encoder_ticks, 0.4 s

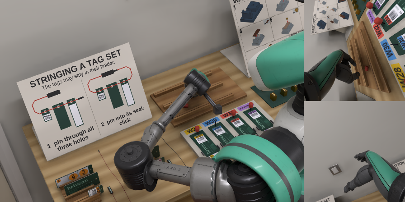R joints 95 83 -41 140 -128 75 -58, 457 -237 1324, 80 49 -34, 59 -75 31, 96, tips 15 -12 123, 21 106 124, 4 106 125, -13 107 122, -28 104 102. L joints 82 24 -84 107 45 -57 -9, 503 -94 926, 59 9 -80, -8 100 6, 11, tips 15 -28 124, 15 -65 125, 6 -44 74, -10 -40 66, -22 -39 59. Torso joints 237. Camera -266 766 1995, 54 -49 -69, -71 -70 -7
3131,2991,1577,3636,597,2899,1387,96,15,-12,123,21,106,124,4,106,125,-13,107,122,-28,104,102,2978,2319,1098,3265,2557,1398,1948,11,15,-28,124,15,-65,125,6,-44,74,-10,-40,66,-22,-39,59,237

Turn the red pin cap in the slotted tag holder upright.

3131,2991,1577,3636,597,2899,1387,96,15,-12,123,21,106,124,4,106,125,-13,107,122,-28,104,102,2945,2248,1084,3273,2348,1236,2173,11,15,-28,124,15,-66,125,6,-43,74,-10,-40,66,-21,-39,60,237
